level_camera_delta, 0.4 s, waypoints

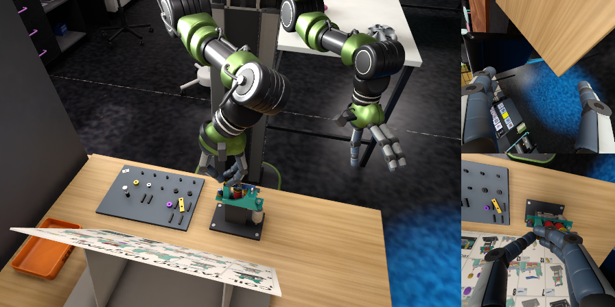R -6 511 420, 6 100 0, 100 -6 1, 0, tips 0 -12 144, 12 1 144, -12 8 147. L 342 525 480, 20 72 -66, -21 69 69, 126, tips 0 75 145, 12 -74 147, -12 -74 147. Base. Camera 1533, 1 72 69, 100 -1 0

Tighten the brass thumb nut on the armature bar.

R500498500501468500508t500496500i500505500m500504499 L500500500500500500500i500500500m500500500 B500500500
